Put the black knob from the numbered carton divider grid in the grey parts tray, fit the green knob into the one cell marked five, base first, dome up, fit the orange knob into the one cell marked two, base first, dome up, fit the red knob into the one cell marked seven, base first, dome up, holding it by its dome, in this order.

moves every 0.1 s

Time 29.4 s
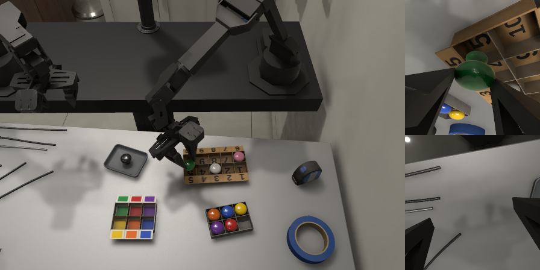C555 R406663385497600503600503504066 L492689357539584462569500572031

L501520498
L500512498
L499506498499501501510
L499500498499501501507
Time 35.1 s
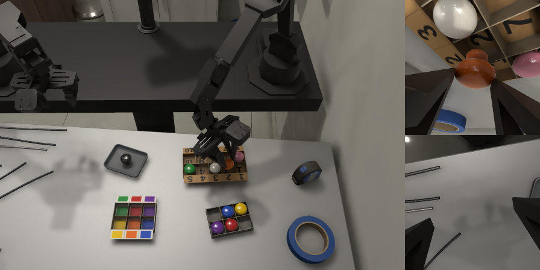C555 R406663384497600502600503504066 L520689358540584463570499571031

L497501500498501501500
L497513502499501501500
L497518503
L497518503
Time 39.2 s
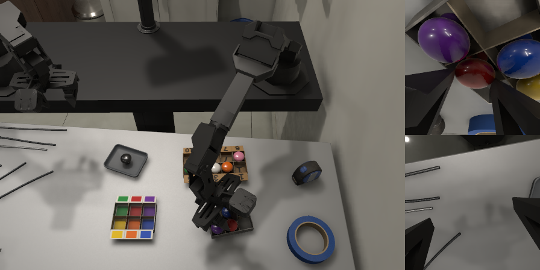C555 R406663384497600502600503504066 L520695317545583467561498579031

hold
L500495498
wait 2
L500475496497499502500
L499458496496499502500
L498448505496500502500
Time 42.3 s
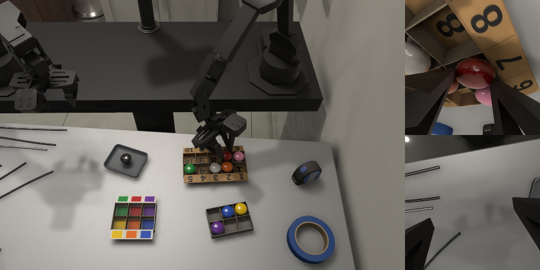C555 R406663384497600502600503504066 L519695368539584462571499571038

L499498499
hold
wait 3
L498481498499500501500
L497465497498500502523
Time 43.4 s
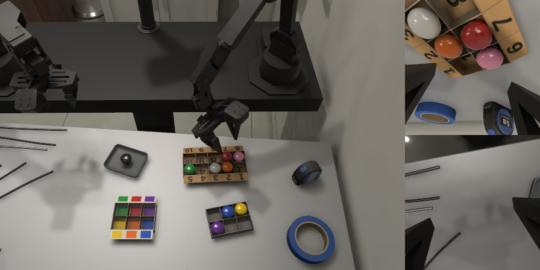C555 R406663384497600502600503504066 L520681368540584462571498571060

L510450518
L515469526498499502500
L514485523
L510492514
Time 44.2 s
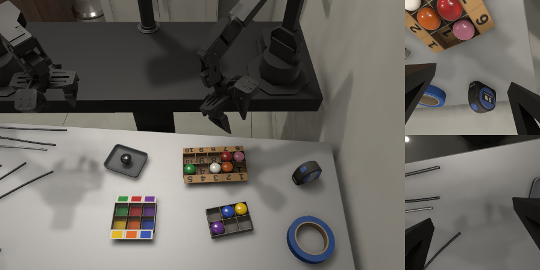C555 R406663384497600502600503504066 L525671376541583463570498572060

hold
hold
hold
hold
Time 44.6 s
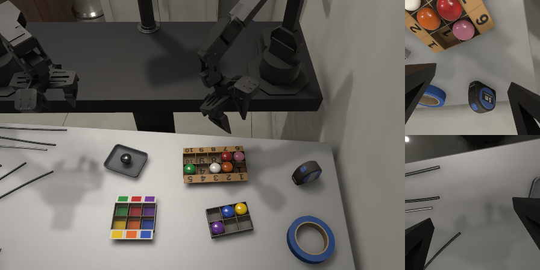C555 R406663384497600502600503504066 L525671376541583463570498572060

hold
hold
hold
hold
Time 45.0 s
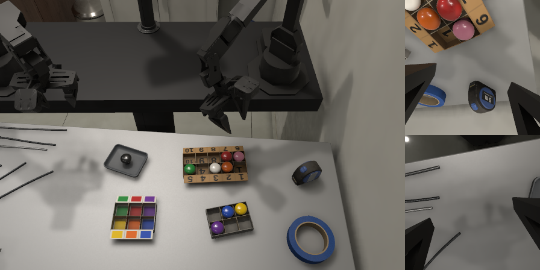C555 R406663384497600502600503504066 L525671376541583463570498572060

done
